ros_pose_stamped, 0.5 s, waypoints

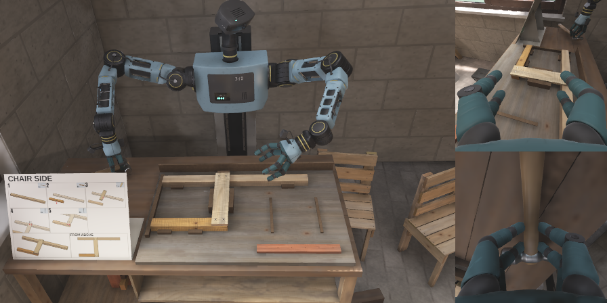R 365 -494 49, 6 -1 -100, -88 -47 -5, 16, tips 19 -16 129, 19 17 131, -19 17 130, -19 -17 130. L 573 120 213, 20 -88 -44, -97 -22 0, 90, tips 19 53 131, 19 -53 131, -19 -53 131, -19 53 131. Base. Camera 1608 74 1083, -79 -6 -61, -3 100 -6
right_pose: {position: {x: 0.3649, y: -0.4942, z: 0.0494}, orientation: {x: -0.856, y: 0.516, z: -0.027, w: 0.010}}
right_gripper: {position: 0.0161}
right_thumb: {thumb_x: 0.0195, thumb_y: -0.0156, thumb_z: 0.1294}
right_index: {index_x: 0.0186, index_y: 0.0166, index_z: 0.1308}
right_middle: {middle_x: -0.0186, middle_y: 0.0168, middle_z: 0.1305}
right_ring: {ring_x: -0.0186, ring_y: -0.0173, ring_z: 0.1304}
left_pose: {position: {x: 0.5725, y: 0.1198, z: 0.2129}, orientation: {x: 0.663, y: -0.530, z: 0.414, w: 0.329}}
left_gripper: {position: 0.0895}
left_thumb: {thumb_x: 0.0188, thumb_y: 0.0529, thumb_z: 0.1309}
left_index: {index_x: 0.0186, index_y: -0.0528, index_z: 0.1313}
left_middle: {middle_x: -0.0186, middle_y: -0.0530, middle_z: 0.1312}
left_ring: {ring_x: -0.0186, ring_y: 0.0528, ring_z: 0.1310}
base: {forward: 0.0000, left: 0.0000, turn_left: 0.000}

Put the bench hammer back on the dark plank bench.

right_pose: {position: {x: 0.3682, y: -0.4938, z: 0.0240}, orientation: {x: -0.857, y: 0.515, z: -0.029, w: 0.010}}
right_gripper: {position: 0.0014}
right_thumb: {thumb_x: 0.0189, thumb_y: 0.0088, thumb_z: 0.1171}
right_index: {index_x: 0.0176, index_y: -0.0207, index_z: 0.1075}
right_middle: {middle_x: -0.0196, middle_y: -0.0201, middle_z: 0.1076}
right_ring: {ring_x: -0.0196, ring_y: 0.0198, ring_z: 0.1073}
left_pose: {position: {x: 0.5724, y: 0.1203, z: 0.2130}, orientation: {x: 0.663, y: -0.527, z: 0.417, w: 0.329}}
left_gripper: {position: 0.0906}
left_thumb: {thumb_x: 0.0188, thumb_y: 0.0529, thumb_z: 0.1312}
left_index: {index_x: 0.0186, index_y: -0.0532, index_z: 0.1313}
left_middle: {middle_x: -0.0186, middle_y: -0.0535, middle_z: 0.1310}
left_ring: {ring_x: -0.0186, ring_y: 0.0526, ring_z: 0.1309}
